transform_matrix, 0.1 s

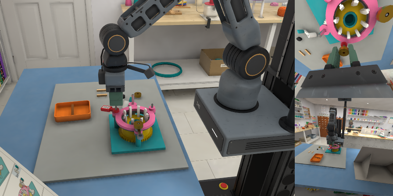R 493 66 129, -1 0 -100, 8 100 0, 27. Base. Camera 529 799 573, -15 -84 -52, -99 16 3
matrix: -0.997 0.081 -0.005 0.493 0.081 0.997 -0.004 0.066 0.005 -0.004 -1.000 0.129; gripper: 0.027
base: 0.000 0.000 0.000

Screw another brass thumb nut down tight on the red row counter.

matrix: -0.998 0.064 -0.004 0.494 0.064 0.998 0.000 0.066 0.004 0.000 -1.000 0.127; gripper: 0.000
